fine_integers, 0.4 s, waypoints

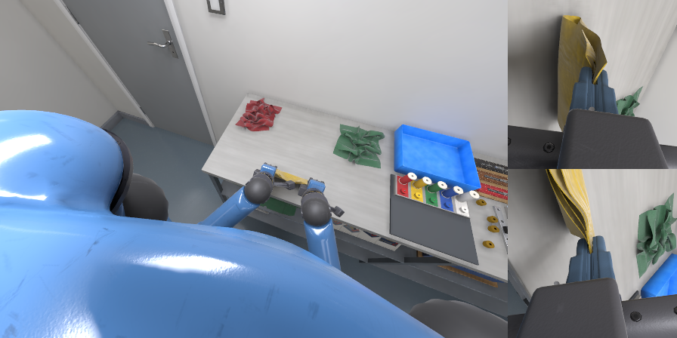R 415 -89 941, 70 0 -71, 71 0 70, 3. L 416 76 940, 70 -1 -72, 72 0 70, 3. Base. Camera 88 23 1564, 44 17 -88, 36 -93 0
41546,-8873,94063,17663,17688,7231,321,41600,7612,93969,17694,17629,7159,304,0,0,0

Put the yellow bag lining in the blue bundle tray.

54601,-11138,101555,18282,18235,6433,0,54610,5239,101484,18360,18334,6450,30,9,-9,3
